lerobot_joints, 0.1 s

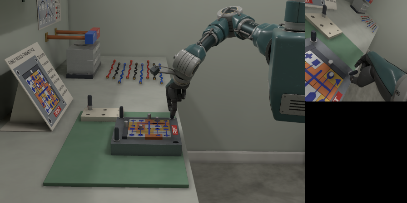R joints 108 58 -125 131 58 -98 139, 426 -266 937, 1 -2 -100, 43 -90 2, 18, tips 15 23 125, 15 70 126, 7 43 72, -10 41 63, -22 40 57. Torso joints 697. Base. Camera 162 1100 1382, 23 -93 -29, -97 -25 2
{"j1.pos": 108.1, "j2.pos": 58.5, "j3.pos": -124.8, "j4.pos": 131.0, "j5.pos": 58.2, "j6.pos": -97.8, "j7.pos": 138.6, "grip.pos": 19, "thumb_x.pos": 15.2, "thumb_y.pos": 23.2, "thumb_z.pos": 124.5, "index_x.pos": 15.0, "index_y.pos": 70.2, "index_z.pos": 125.8, "middle_x.pos": 6.6, "middle_y.pos": 43.2, "middle_z.pos": 72.2, "ring_x.pos": -10.0, "ring_y.pos": 41.0, "ring_z.pos": 63.3, "little_x.pos": -21.8, "little_y.pos": 39.9, "little_z.pos": 57.5, "t1.pos": 696.9, "forward.pos": 0.0, "left.pos": 0.0, "turn_left.pos": 0.0}

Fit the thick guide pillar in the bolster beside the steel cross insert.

{"j1.pos": 111.4, "j2.pos": 59.0, "j3.pos": -124.0, "j4.pos": 131.4, "j5.pos": 61.1, "j6.pos": -99.0, "j7.pos": 136.8, "grip.pos": 19, "thumb_x.pos": 15.4, "thumb_y.pos": 23.1, "thumb_z.pos": 124.5, "index_x.pos": 14.9, "index_y.pos": 69.9, "index_z.pos": 125.7, "middle_x.pos": 6.6, "middle_y.pos": 43.2, "middle_z.pos": 74.2, "ring_x.pos": -10.0, "ring_y.pos": 41.0, "ring_z.pos": 65.3, "little_x.pos": -21.9, "little_y.pos": 40.0, "little_z.pos": 58.8, "t1.pos": 697.8, "forward.pos": 0.0, "left.pos": 0.1, "turn_left.pos": 0.0}
